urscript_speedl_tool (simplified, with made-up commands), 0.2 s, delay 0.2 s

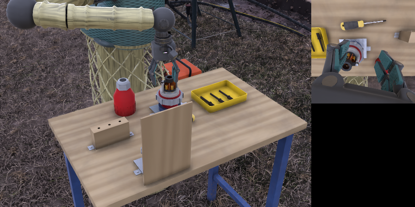R 17 715 1284, 1 100 0, -98 1 -19, 72. Base. Camera 913, -1 54 84, 100 2 0

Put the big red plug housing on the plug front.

speedl(in_tool([-0.106, 0.067, 0.000, 0.01, 0.00, -1.68]), a=5)
rq_move(92)
set_base([0.000, 0.000, 0.00])
